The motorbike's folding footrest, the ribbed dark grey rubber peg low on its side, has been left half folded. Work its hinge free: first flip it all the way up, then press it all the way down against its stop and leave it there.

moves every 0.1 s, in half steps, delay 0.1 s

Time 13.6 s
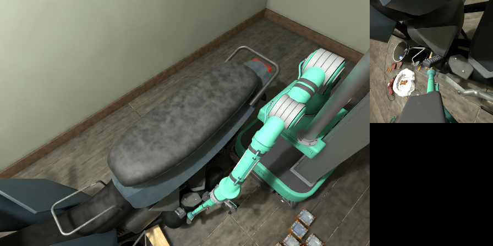C557 R491790299441578479523541588040e583657362

R477450524507502498500
R459466528509502499500
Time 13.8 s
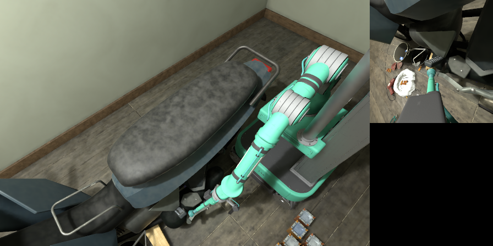C557 R490784301441578480523540589040e582652363

R449484527509502499500
R448504522507502498500
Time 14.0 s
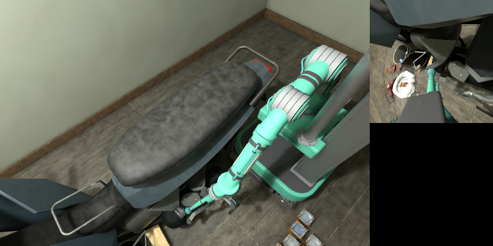C557 R485781304441579483524537590040e578651362

R455518514504502499500
R471528505504502501500
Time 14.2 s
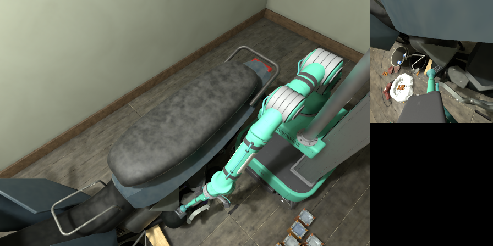C557 R480782306442580486525534590040e574653362

R483530494502502501500
R497526484
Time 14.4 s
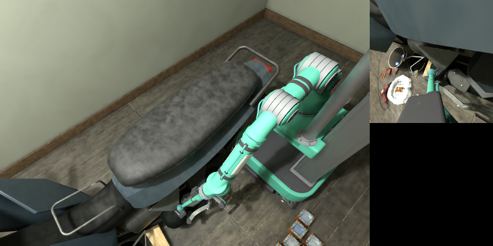C557 R477786306442580487526533591040e573657360

R507522479498498499500
R515518474497498497500
